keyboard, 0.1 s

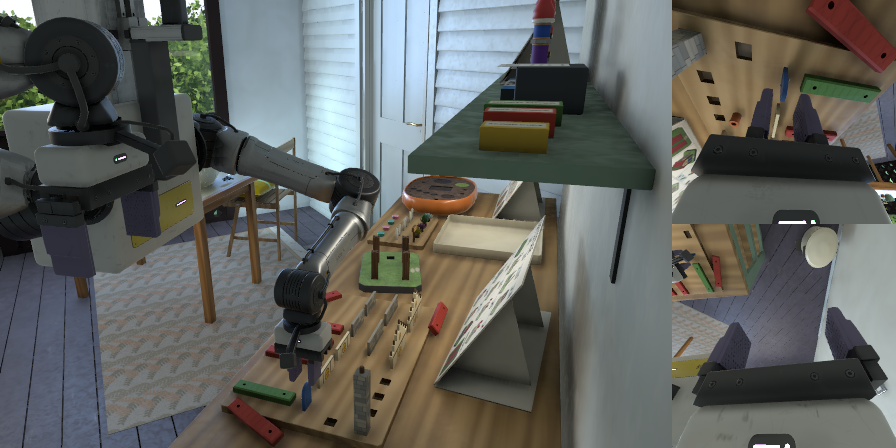R -229 189 488, 0 100 0, -27 0 -96, 94. L -72 597 837, 1 100 0, -93 0 36, 28. Base. Camera 690, -1 34 94, 100 2 0

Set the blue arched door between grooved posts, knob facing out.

L> d1 f5 w1
